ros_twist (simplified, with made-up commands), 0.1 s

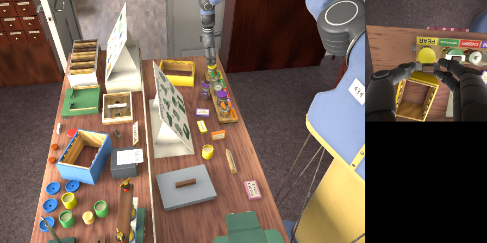R 80 -986 929, -9 2 -100, 26 97 0, 46, tips 0 -35 176, 15 38 178, -15 30 177. Base. Camera 809 343 1956, -27 -64 -72, -92 39 0

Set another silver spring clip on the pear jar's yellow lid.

twist: {linear: {x: -0.049, y: 0.002, z: -0.056}, angular: {x: 0.00, y: 0.00, z: -0.17}}
gripper: {position: 0.032}
thumb: {thumb_x: 0.000, thumb_y: 0.000, thumb_z: 0.000}
index: {index_x: 0.000, index_y: 0.000, index_z: 0.000}
middle: {middle_x: 0.000, middle_y: 0.000, middle_z: 0.000}
cmd_vel: {linear: {x: 0.000, y: 0.000}, angular: {z: 0.00}}
